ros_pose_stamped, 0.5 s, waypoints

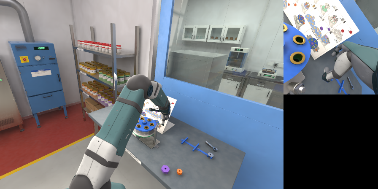R 553 -444 151, -3 -5 -100, 78 -63 1, 31, tips 17 15 110, 16 78 109, 6 43 74. Base. Camera -208 -69 729, 89 -22 -40, -22 -97 5
pose: {position: {x: 0.5528, y: -0.4442, z: 0.1509}, orientation: {x: 0.902, y: 0.430, z: -0.023, w: 0.015}}
gripper: {position: 0.0309}
thumb: {thumb_x: 0.0165, thumb_y: 0.0148, thumb_z: 0.1102}
index: {index_x: 0.0163, index_y: 0.0780, index_z: 0.1092}
middle: {middle_x: 0.0060, middle_y: 0.0434, middle_z: 0.0740}
base: {forward: 0.0000, left: 0.0000, turn_left: 0.000}

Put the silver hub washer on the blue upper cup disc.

pose: {position: {x: 0.4517, y: -0.5621, z: 0.1209}, orientation: {x: 0.920, y: 0.384, z: -0.067, w: 0.033}}
gripper: {position: 0.0236}
thumb: {thumb_x: 0.0151, thumb_y: 0.0205, thumb_z: 0.1084}
index: {index_x: 0.0162, index_y: 0.0725, index_z: 0.1071}
middle: {middle_x: 0.0060, middle_y: 0.0434, middle_z: 0.0718}
base: {forward: -0.0001, left: 0.0000, turn_left: 0.000}
